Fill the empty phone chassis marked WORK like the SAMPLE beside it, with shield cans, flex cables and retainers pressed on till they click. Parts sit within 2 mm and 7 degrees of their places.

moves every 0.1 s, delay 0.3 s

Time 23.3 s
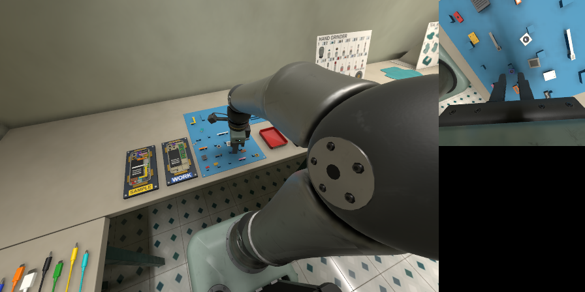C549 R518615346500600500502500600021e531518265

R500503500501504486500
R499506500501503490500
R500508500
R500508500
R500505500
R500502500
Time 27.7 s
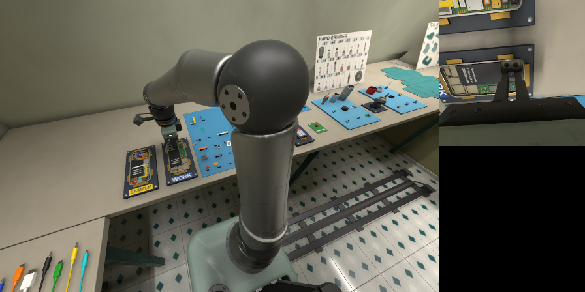C549 R457616352500600500467500594012e515521292

hold
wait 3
R500497500
R501494500
R508493499
R518494498499500500503
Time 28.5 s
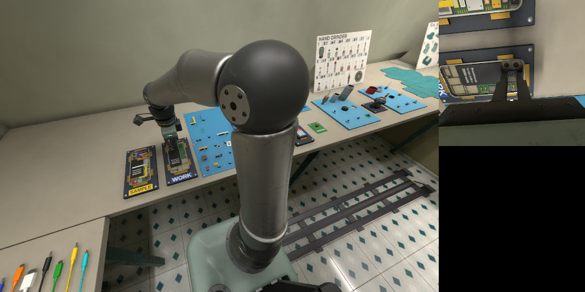C549 R457616352500600500467500594016e515521292

R535494496500501500500
R549495495
R557495494500501500500
R559497494499502499503
R560498493
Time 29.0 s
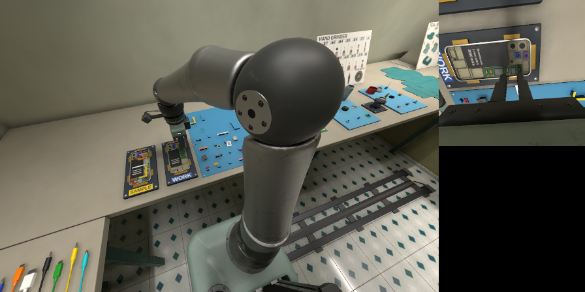C549 R468613350500600500468499595019e519520287

R559499493500501499500
R560499493500501500500
R560500494500502500500
R559502494
R559503494500501499500
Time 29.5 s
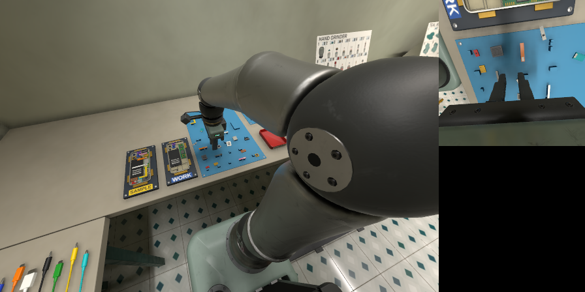C549 R500611347500600500470500595022e529518270

R558505494500501499500
R554506494500501499500
R540507496
R525507498500501499500
R512504499
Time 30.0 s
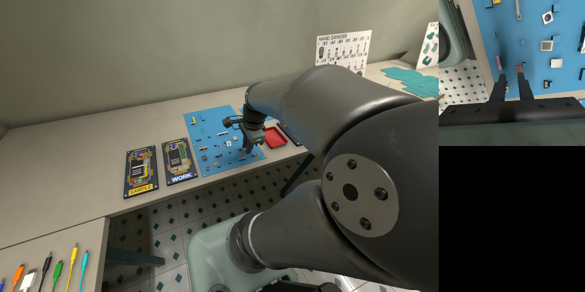C549 R530613344499600500472500596022e532518260

hold
hold
hold
hold
R499507501499499500500
R499513501499498500500
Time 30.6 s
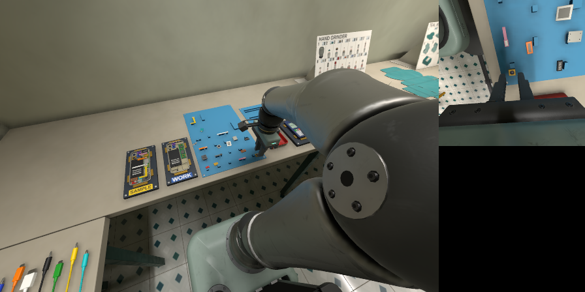C549 R542615342500600500473500596022e533518261

R499511500
R500506499
hold
hold
R500500500501500500496
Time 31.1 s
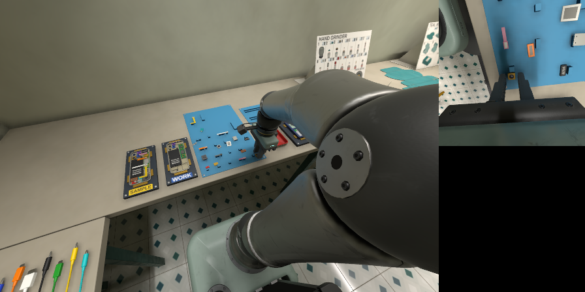C549 R542619342500600499472501596022e533518263

hold
R500500500500500500496
hold
R500500500500500500496
hold
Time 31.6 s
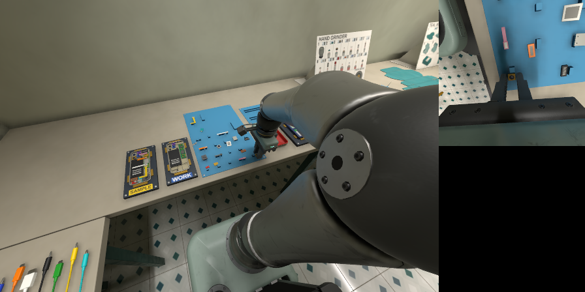C549 R542620342500600500472500596014e533518263

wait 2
R500494500
R499489500
R492488501
R481490502
R463491503500499500500
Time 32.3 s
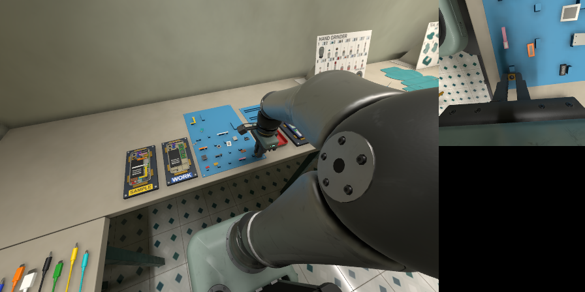C549 R542618342500600500472500596014e533518263

R448493503500499500505
R440494504500499500500
R438496504
R437497504499499501500
R437499504
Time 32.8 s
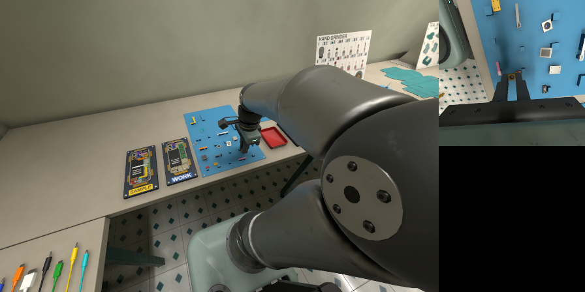C549 R524613344501600500471500596013e532518261

R436500504500499501500
R436501504
R437502504500499501500
R438504505500498501500
R439505505
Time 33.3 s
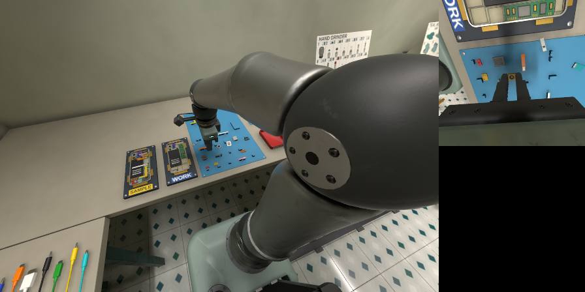C549 R489612346501600500469501595013e528518271

R443505504
R458505503
R475505502
R489503501
hold
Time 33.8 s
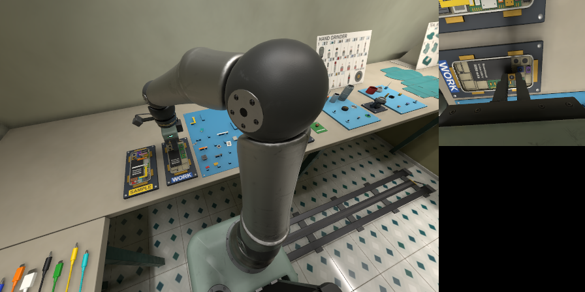C549 R459614348501600499467501595013e517520288

hold
R501500501500499500500
hold
R500500500
hold
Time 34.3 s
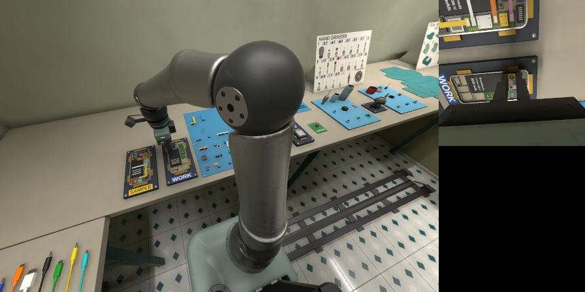C549 R452615348500600500467500594013e514521292

R500502500
R501504500
R501504500
hold
hold
R500500500500500500510
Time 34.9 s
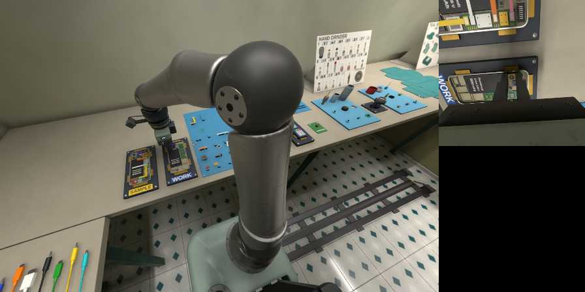C549 R452616348500600500467500594013e514522292

R500500500500500500504
R500500500500500500496
hold
hold
hold
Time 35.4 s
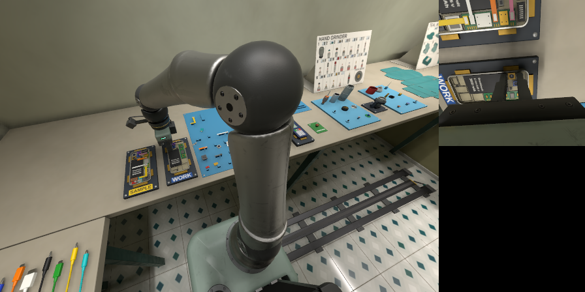C549 R452616348500600500467500594017e514522292

hold
R500497500
R501494500500501500500
R506493501500505500500
R515494502500511500500
R530494503500521500500
R542494504500530500504
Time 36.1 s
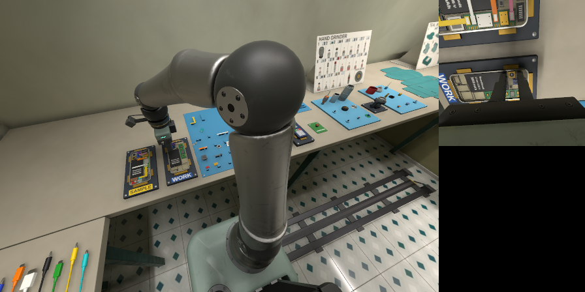C549 R453615348500600500468500595020e514521292

R549495505500535500500
R551497505500537500504
R551500505500537499500
R551502505500537499500
R550505505500536500500
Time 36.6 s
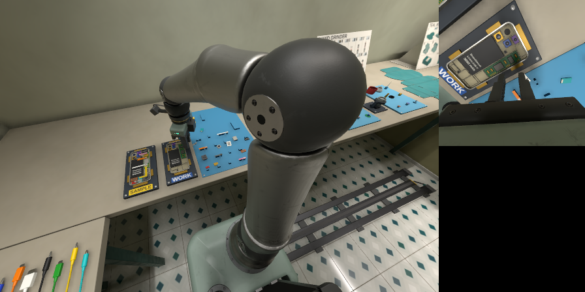C549 R473612350500600500518500598025e521519283

R547506505500534500500
R535508504500525499500
R521508502500515499500
R509505501500507500500
hold
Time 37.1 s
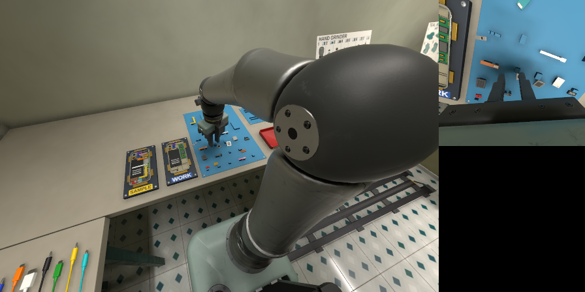C549 R499614353500600500575500566025e527518275

R500500500
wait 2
R499501499
R499503498500499499500
R500507499
R500510499
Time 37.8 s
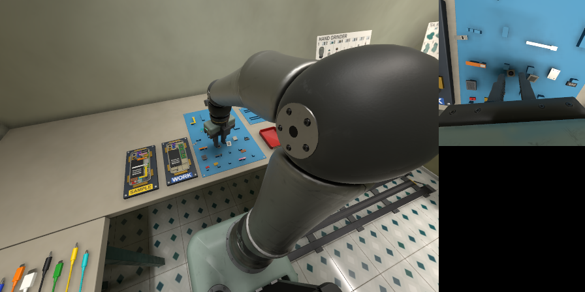C549 R503615353500600500581500559025e528518275

R500509500
R500505500
R500502500
hold
R500500500500500500496
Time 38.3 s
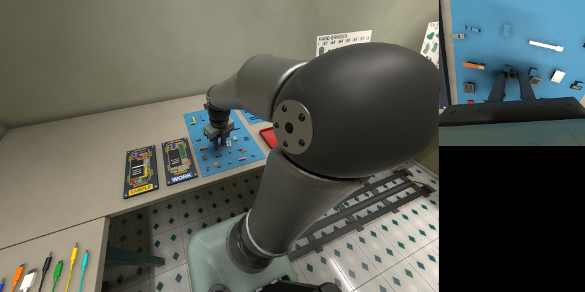C549 R503619353501600500581499559025e527518277

hold
R500500500500500500496
hold
R500500500500500500496
hold
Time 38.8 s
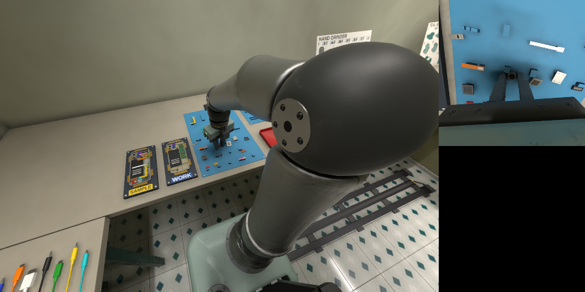C549 R503620353501600500581499559021e527518277

R500500500500500500496
hold
R500500500500500500496
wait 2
R500493500
R499486500
R493486500500501501500
R484489500499503500500
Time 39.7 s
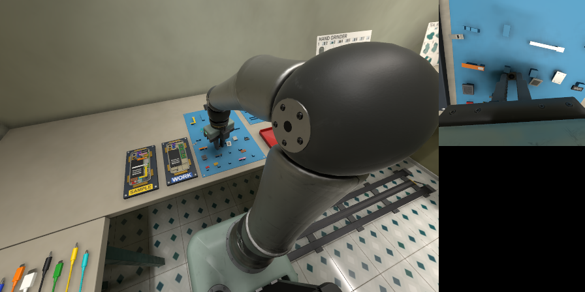C549 R503620353501600500581499559016e527518277

R470491499499505500500
R456492498500507500500
R449495498500508500500
R448498498500508500500
R448500499500508501500
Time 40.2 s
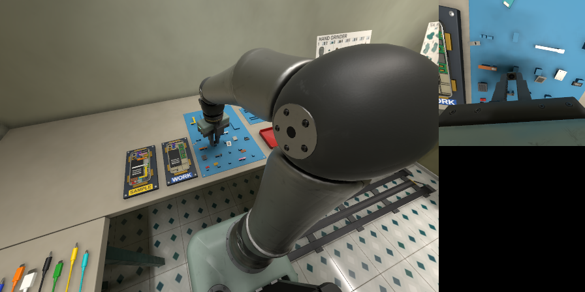C549 R496613353500600499583500556016e527518276

R447501498500508501500
R448504498500508501500
R453506498500508500500
R465506499500506500500
R478506499500504501500
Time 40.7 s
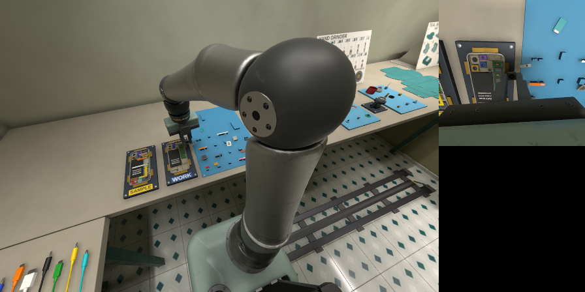C549 R467612352501600499591500542016e519520286

R491503500
R498501500
R500500500
hold
hold
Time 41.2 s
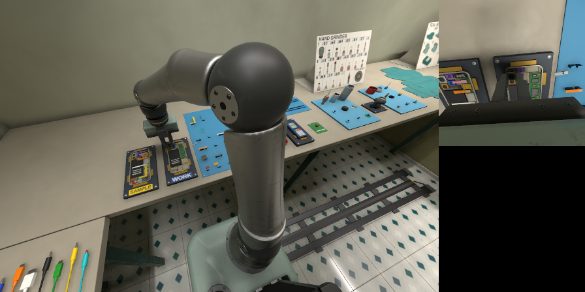C549 R451615351500600499594500533016e512522294

R501502500
R501503500
R500502500501500500500
R500501500
hold
hold
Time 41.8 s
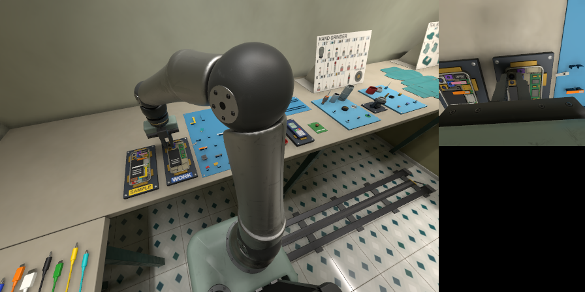C549 R451616351500600499594500533016e512522294

hold
R500500500500500500510
R500500500500500500504
R500500500500500500496
hold
hold
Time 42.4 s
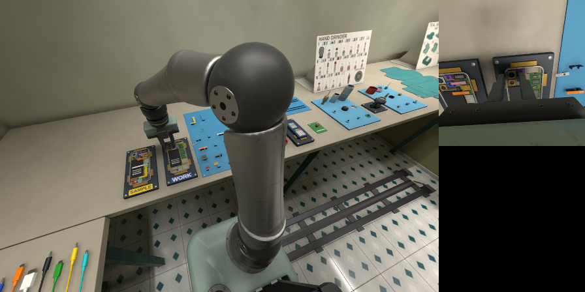C549 R451616351500600500594500533026e512522294

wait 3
R500497500
R501494500
R508494502
R517495503
R534494505
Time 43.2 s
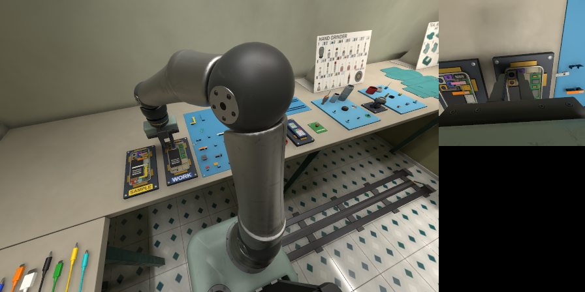C549 R451615351500600500594500533022e512522294

R548494508500500500504
R556496510
R557497509500500499503
R558497509
R558499510
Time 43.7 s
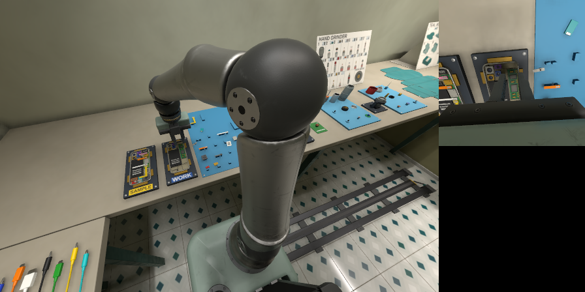C549 R465612353500600500594500533026e518520288

R558500510
R558500509500499500500
R558502509
R557504510500500499503
R556506509
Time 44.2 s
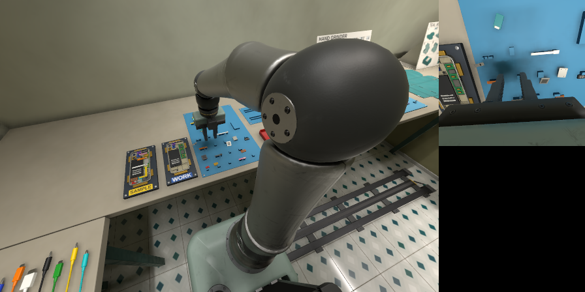C549 R494611358500600500594500533029e526518280

R552507508
R539508506
R523507504500500500500
R511505502
hold
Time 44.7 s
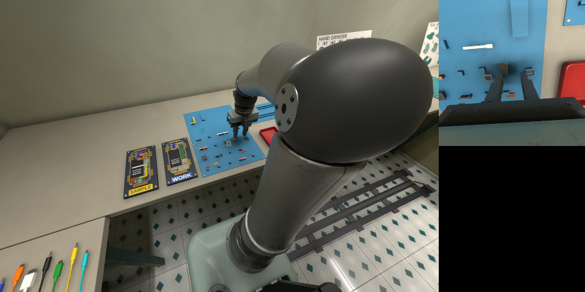C549 R528613364500600500594500534032e529518281

hold
hold
R500501500492500497500
R500502500485500495500
R499507502489500496500
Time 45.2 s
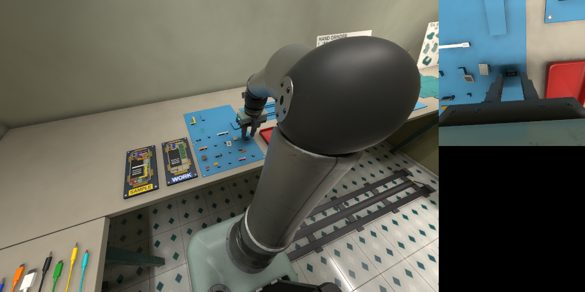C549 R534616365500600500594500534032e530518283

R499509500
R500508500
R500505500
R500503500
R500501500500500500496
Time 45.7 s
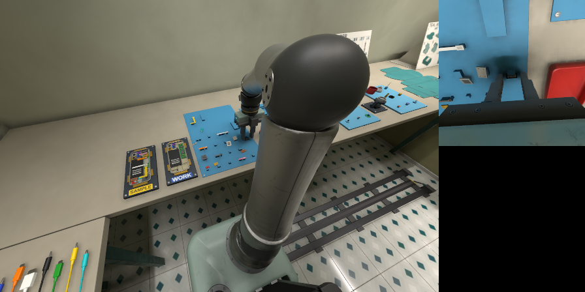C549 R534618365505599486594500534032e528520292

hold
R500500500500500500496
hold
R500500500500500500496
hold
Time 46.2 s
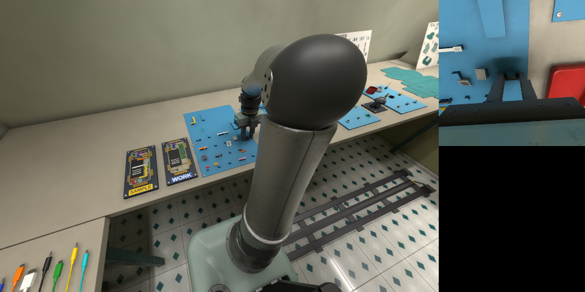C549 R534619365505599486594500534024e528520293

R500500500500500500496
hold
R500500500500500500496
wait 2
R500494500
R498489500
R491488499
R482489498501500501500
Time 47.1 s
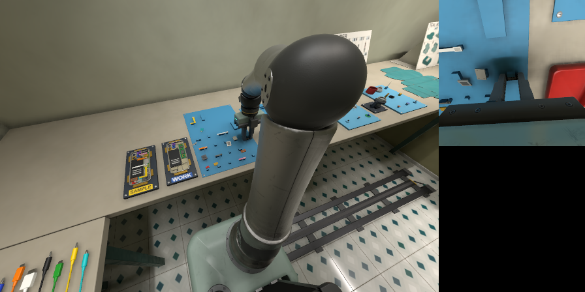C549 R534619365505599486594500534022e528520293

R465490496502500501500
R450491494502500501500
R441493494503500501500
R439496494503501502500
R438499493503500502500
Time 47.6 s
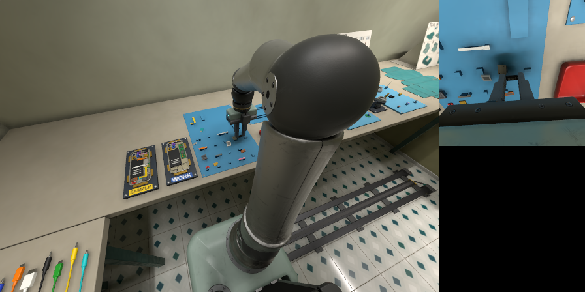C549 R522613364504599488594500534022e527519288

R438500493504500501500
R439501494504500501500
R439503494503500502500
R441504494503500502500
R445505494503500502500
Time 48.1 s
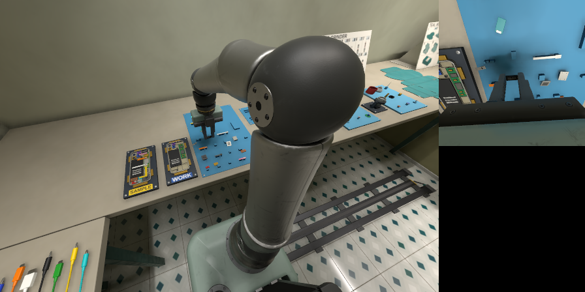C549 R489612360503600494594499533022e523519287

R459506495
R475506497502500501500
R489503499
hold
R500500501
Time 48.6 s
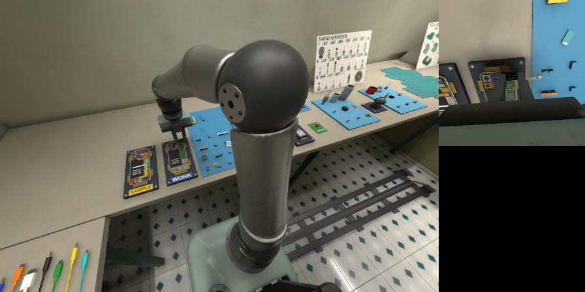C549 R461614357501600499594500533022e515521293

hold
hold
R501501500
R501503500
hold
R500501500
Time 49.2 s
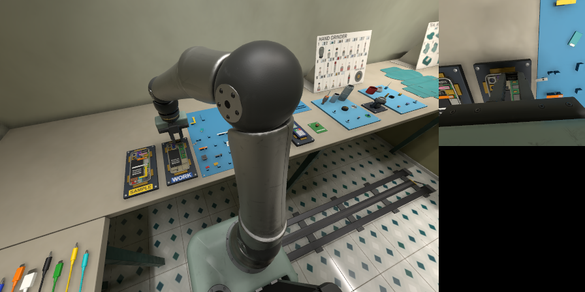C549 R459615357500600500594500533022e514522293

hold
hold
R500500499
hold
hold
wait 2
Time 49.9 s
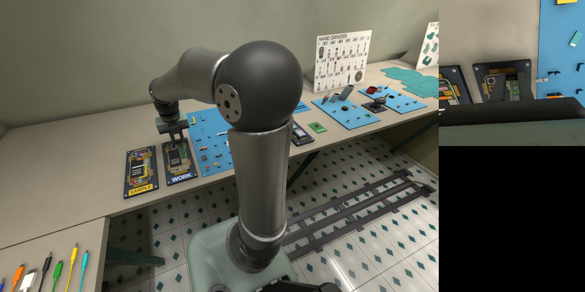C549 R460616356500600500594500533022e514522293

R500500500500500500510
R500500500500500500504
hold
hold
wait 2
R500497500
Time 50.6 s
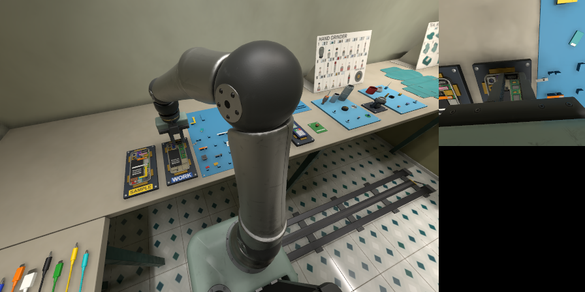C549 R459616356500600500594500533026e514522293

R501494501500501500500
R505492506500503500500
R512492513500507500497
R524493524500513500500
R534495534500518500500
R539500539500521500500
R537506537500520500500
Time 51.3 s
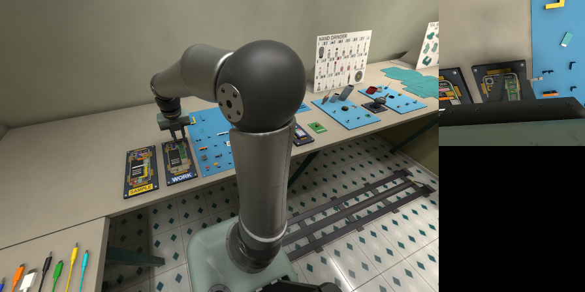C549 R461613358500600500595500530026e515522293

R527510528500515500500
R517511517500509500500
R508507508
hold
hold
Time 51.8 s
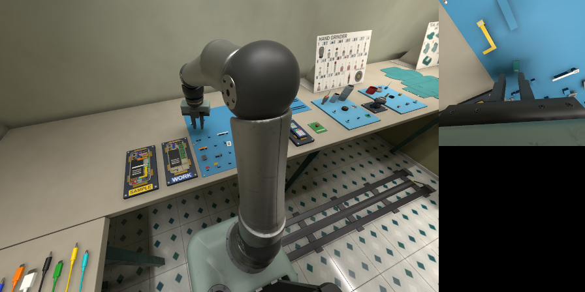C549 R480614377500600499600500495023e516524301

hold
R499506500
R499511499
R499510499
R499506500
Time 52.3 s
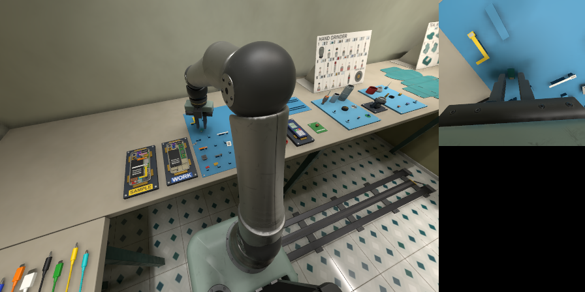C549 R482616380500600500600500491023e516524302

R500503500500501500500
hold
R500500500
R500500500500500500496
R500500500
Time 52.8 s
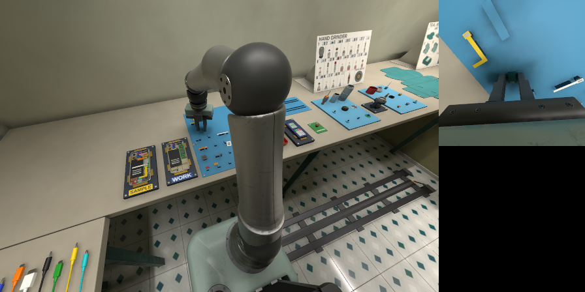C549 R482620379500600500600500491023e515525304

R500500500500500500496
hold
R500500500500500500496
hold
R500500500500500500496
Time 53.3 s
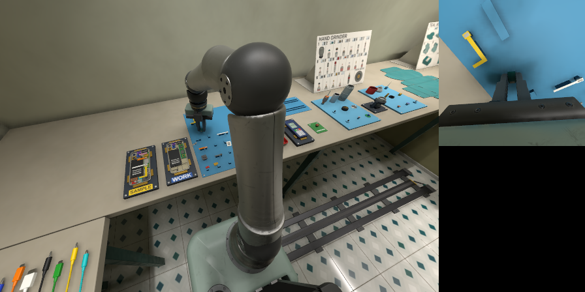C549 R482620379500600500600500491014e515525304

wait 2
R500496500
R500491499500499500500
R498488493500498500500
R495488484500496500500
R490489468500493499500
R487489454500490499500
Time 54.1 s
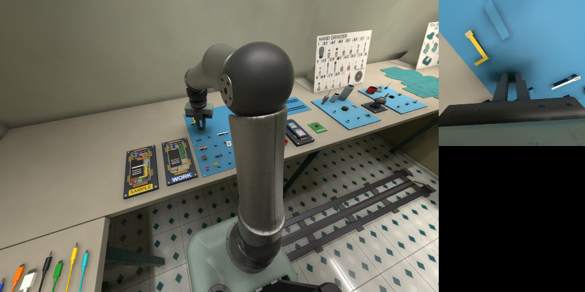C549 R482618379500600500600500491014e516524303

R485492446500488500500
R484496445500488500500
R483500445499488500500
R484502445499488500500
R485504446499488500500
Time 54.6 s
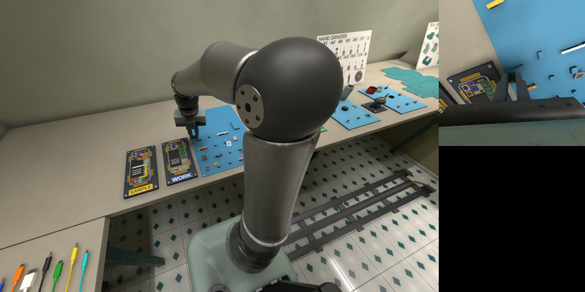C549 R475612357500600500600500509013e520520288

R486505450500489500500
R489506463500491500500
R493506477499494500500
R497504491
R499501497
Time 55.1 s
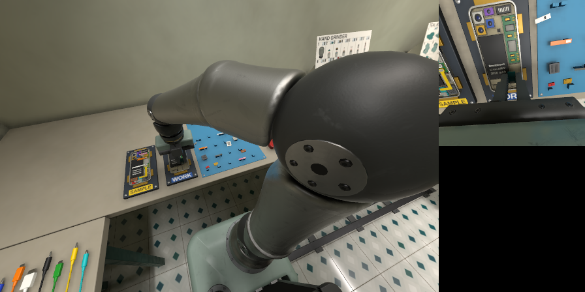C549 R467614328501600501595499530013e526518272

hold
hold
R500502501
R501505501
hold
hold
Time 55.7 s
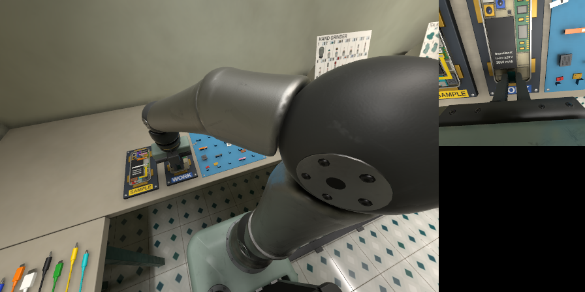C549 R466615324501600500594500533013e527518270

hold
R500500500500500501510
R500500500500500501504
hold
hold
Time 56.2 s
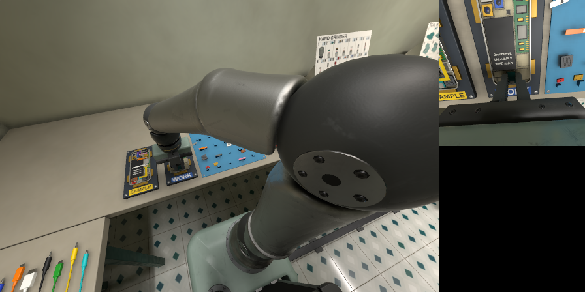C549 R466616324500600500594500533013e527518271

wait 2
R500497500
R501495500
R506494502
R515494505500500500505
R530494510500499500500
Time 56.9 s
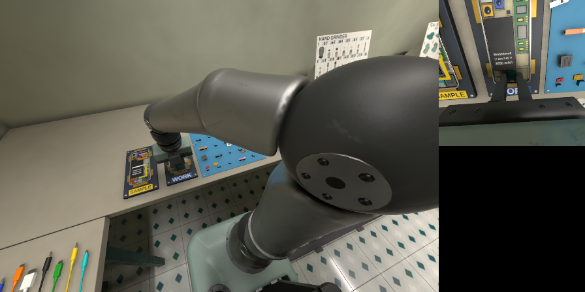C549 R466615324500600500594500533017e527518270

R543494515500498500504
R550495518500498500500
R551497518500498499504
R551499518500498499500
R552500518501498499500
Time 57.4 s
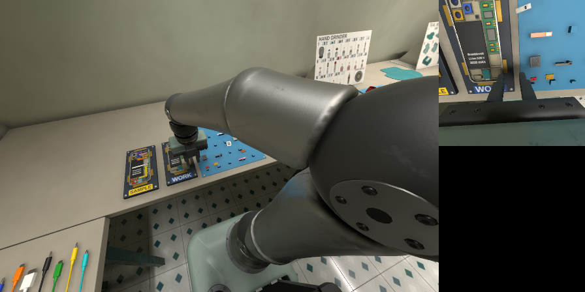C549 R481612330499600500594501535027e532518265

R552501518501498499500
R551502517500498500500
R550505518500498500500
R547506517500498499500
R535507512500498499500
